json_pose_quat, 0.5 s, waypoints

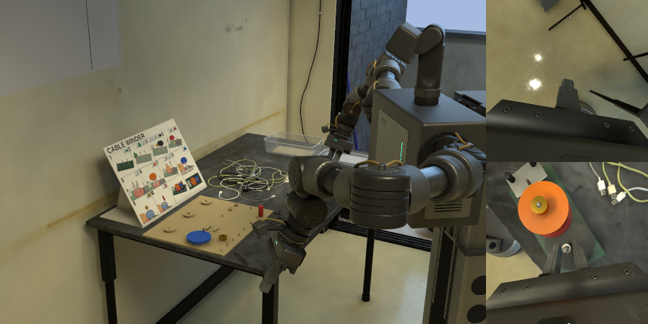R 82 -766 77, 38 19 -90, 43 -90 0, 22. L 507 290 202, 42 0 -91, 0 -100 0, 0. Base. Camera 699 1454 925, -11 -93 -34, -99 12 0
{"right": {"position": [0.082, -0.766, 0.077], "rotation": [0.051, -0.952, -0.216, -0.213], "gripper": 0.022}, "left": {"position": [0.507, 0.290, 0.202], "rotation": [0.002, -0.977, 0.000, -0.215], "gripper": 0.000}, "base": [0.000, 0.000, 0.000]}

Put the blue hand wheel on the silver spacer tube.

{"right": {"position": [0.087, -0.764, 0.114], "rotation": [0.051, -0.952, -0.216, -0.212]}}
